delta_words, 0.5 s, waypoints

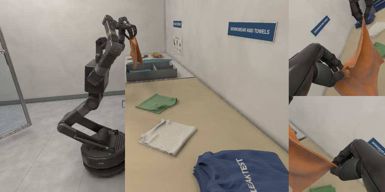R -132 143 1689, 36 93 12, 88 -38 28, 0, tips 15 37 125, 20 52 126, 4 50 127, -13 47 122, -28 49 110. L -123 147 1923, 23 92 -31, -56 38 73, 3, tips 17 -35 124, 23 -53 126, 3 -55 127, -12 -47 122, -28 -49 109. Base. Camera 1458, -2 37 93, 100 6 0

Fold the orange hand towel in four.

R away 2 tipaway 0t502523491i500488495m501491496r500501500l500500500 L down 1 away 2 tipaway 0 close 3t500478492i496514494m501508496r499500500l500499500 B455599417
